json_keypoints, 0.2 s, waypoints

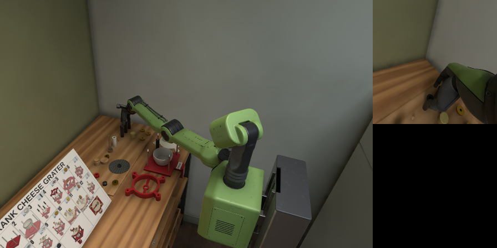R 729 -522 964, 24 15 -96, 54 -84 0, 22, tips 15 21 124, 15 72 125, 6 44 74, -10 40 66. Base. Camera 67 620 1849, 20 -81 -56, -95 -29 9
{"arm": {"points": [700.5, -540.4, 1078.7, 717.7, -504.8, 963.5, 740.1, -540.0, 963.5], "thumb": [14.8, 21.3, 124.0], "index": [15.1, 72.2, 125.2], "middle": [6.2, 43.8, 74.3], "ring": [-10.1, 40.1, 65.8]}, "base": [0.0, 0.0, 0.000]}

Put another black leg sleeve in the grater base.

{"arm": {"points": [698.9, -532.6, 1072.0, 716.4, -497.0, 956.8, 738.7, -532.1, 956.9], "thumb": [14.9, 22.1, 124.0], "index": [15.0, 72.1, 125.2], "middle": [6.4, 43.6, 73.7], "ring": [-10.1, 39.9, 65.7]}, "base": [0.0, 0.0, 0.001]}
